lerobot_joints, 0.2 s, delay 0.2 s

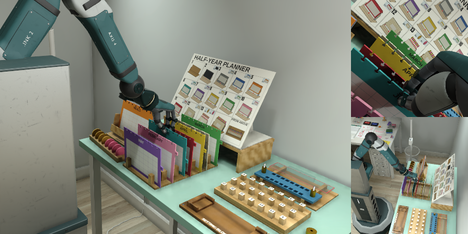R joints 91 27 124 -18 0, 67 -545 150, 0 -19 -98, -1 -98 19, 0, tips 16 42 123, 21 53 125, 5 53 125. Torso joints 674. Base. Camera -790 163 603, 71 -62 -34, -64 -76 5
{"j1.pos": 90.8, "j2.pos": 26.8, "j3.pos": 123.6, "j4.pos": -18.3, "j5.pos": 0.0, "grip.pos": 0, "thumb_x.pos": 15.6, "thumb_y.pos": 41.8, "thumb_z.pos": 123.2, "index_x.pos": 20.9, "index_y.pos": 52.6, "index_z.pos": 125.1, "middle_x.pos": 5.3, "middle_y.pos": 53.0, "middle_z.pos": 125.1, "t1.pos": 674.0, "forward.pos": 0.0, "left.pos": 0.0, "turn_left.pos": 0.0}

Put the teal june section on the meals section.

{"j1.pos": 90.8, "j2.pos": 17.8, "j3.pos": 116.9, "j4.pos": 4.3, "j5.pos": -0.1, "grip.pos": 0, "thumb_x.pos": 20.2, "thumb_y.pos": 74.6, "thumb_z.pos": 104.2, "index_x.pos": 19.0, "index_y.pos": 29.0, "index_z.pos": 112.5, "middle_x.pos": 4.9, "middle_y.pos": 40.4, "middle_z.pos": 118.1, "t1.pos": 674.0, "forward.pos": -0.1, "left.pos": 0.0, "turn_left.pos": 0.0}
